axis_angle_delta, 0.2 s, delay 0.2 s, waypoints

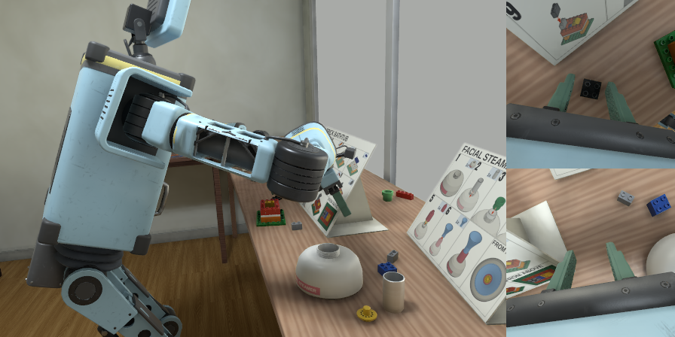R 521 -297 113, 39 -21 -90, -47 -88 0, 47. L 575 167 41, 14 -35 -93, -92 -39 0, 47. Base. Camera -101 -1084 478, 41 88 -24, 90 -43 -7

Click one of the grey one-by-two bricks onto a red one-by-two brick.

right position: 2.1 -5.6 -1.8; rotation: -0.02 -0.05 -1.00 17.1
left position: 0.0 0.0 0.1; rotation: -0.34 -0.67 0.66 0.7
base: 0.0 0.0 0.0
